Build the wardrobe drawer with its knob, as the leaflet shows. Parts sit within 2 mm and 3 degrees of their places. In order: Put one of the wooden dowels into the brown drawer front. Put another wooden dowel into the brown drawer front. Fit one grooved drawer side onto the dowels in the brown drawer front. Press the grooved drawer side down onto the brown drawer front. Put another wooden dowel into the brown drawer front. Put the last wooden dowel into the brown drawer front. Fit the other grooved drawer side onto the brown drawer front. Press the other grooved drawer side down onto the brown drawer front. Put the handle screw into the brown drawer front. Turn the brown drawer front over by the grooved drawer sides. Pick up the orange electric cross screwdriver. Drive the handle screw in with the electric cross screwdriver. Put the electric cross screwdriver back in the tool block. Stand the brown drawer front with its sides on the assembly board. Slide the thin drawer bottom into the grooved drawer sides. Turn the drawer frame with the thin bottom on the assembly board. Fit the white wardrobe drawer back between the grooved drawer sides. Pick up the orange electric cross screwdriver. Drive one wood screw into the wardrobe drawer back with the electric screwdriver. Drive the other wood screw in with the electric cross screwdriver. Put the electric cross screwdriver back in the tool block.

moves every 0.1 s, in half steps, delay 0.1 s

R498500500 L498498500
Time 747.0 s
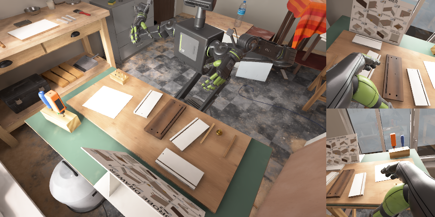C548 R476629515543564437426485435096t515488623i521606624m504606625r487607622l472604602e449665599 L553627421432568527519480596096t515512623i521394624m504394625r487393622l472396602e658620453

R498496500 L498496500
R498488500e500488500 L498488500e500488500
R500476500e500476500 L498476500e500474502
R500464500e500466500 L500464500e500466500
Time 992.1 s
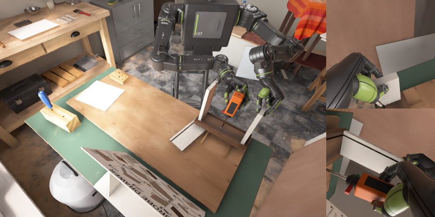C548 R581635385465525410594503465036t514521624i523572625m506572625r490543556l478542551e500622448 L602631369475590466419500559001t516465624i516442626m507455563r490457556l478458551e654606446

hold
Rt511546479
hold
hold
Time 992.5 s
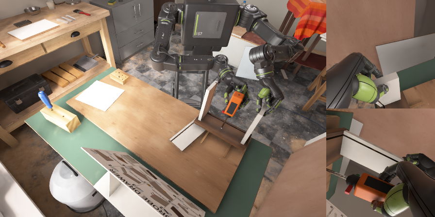C548 R581635385465525410594503465036t514521624i523572625m506572625r490543556l478542551e500622448 L602631369475590466419500559001t516465624i516442626m507455563r490457556l478458551e654606446

hold
R498508502
hold
hold
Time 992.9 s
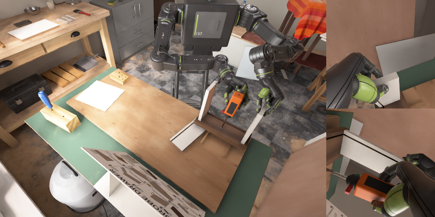C548 R581635385465525410594503465036t514521624i523572625m506572625r490543556l478542551e500622448 L602631369475590466419500559002t516465624i516442626m507455563r490457556l478458551e654606446

R496508502
hold
hold
R498508502
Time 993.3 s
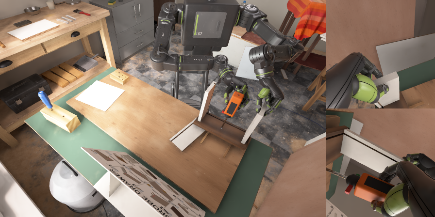C548 R580635385465525410594503465036t514521624i523572625m506572625r490543556l478542551e500622448 L602631369475590466419500559002t516465624i516442626m507455563r490457556l478458551e653606446

hold
hold
hold
hold
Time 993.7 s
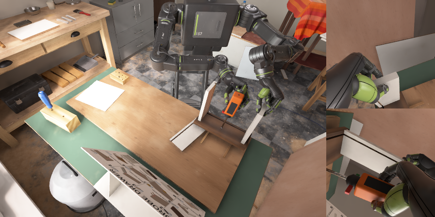C548 R581635385466525410594503465036t514521624i523572625m506572625r490543556l478542551e500622448 L602631369475590466419500559002t516465624i516442626m507455563r490457556l478458551e653606446

hold
hold
hold
hold
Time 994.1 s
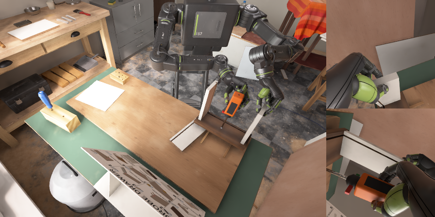C548 R581635385466525409594503465036t514521624i523572625m506572625r490543556l478542551e500622448 L602631369475590466419500559001t516465624i516442626m507455563r490457556l478458551e653606446

hold
hold
hold
hold
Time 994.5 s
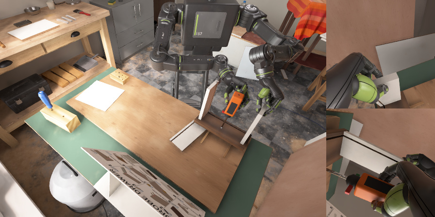C548 R581635385466525409594503465036t513521624i523572625m506572625r490543556l478542551e500622448 L602631369475590466419500559001t515465624i516442626m507455563r490457556l478458551e654606446

Rt512547478
hold
hold
hold
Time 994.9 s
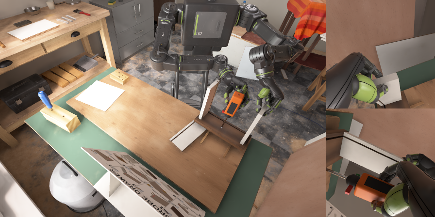C548 R581635385466525409594503465036t514521624i523572625m506572625r490543556l478542551e500622448 L602631369475590466419500559001t515465624i516442626m507455563r490457556l478458551e654606446

hold
hold
R496510502
hold
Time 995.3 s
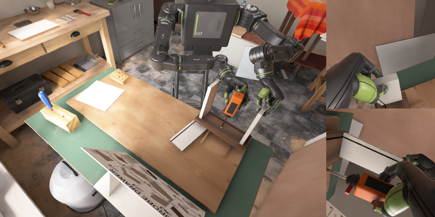C548 R581635385466525409594503466036t513521624i523572625m506572625r490543556l478542551e500622448 L602631369475590466419500559001t514465624i516442626m507455563r490457556l478458551e654606446

hold
hold
hold
hold
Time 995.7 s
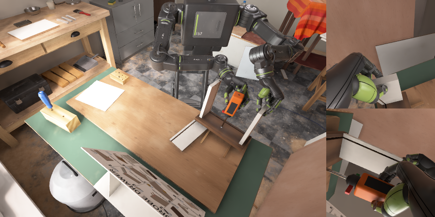C548 R581635385466525409594503466036t513521624i523572625m506572625r490543556l478542551e500622448 L602631369474590466419500559001t514465624i516442626m507455563r490457556l478458551e654606446

hold
hold
hold
hold
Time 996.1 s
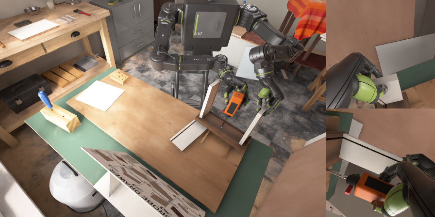C548 R581635385466525409594503465036t513520624i523572625m506572625r490543556l478542551e500622448 L602631369474590466419500559001t514465624i516442626m507455563r490457556l478458551e654606446

hold
hold
hold
hold
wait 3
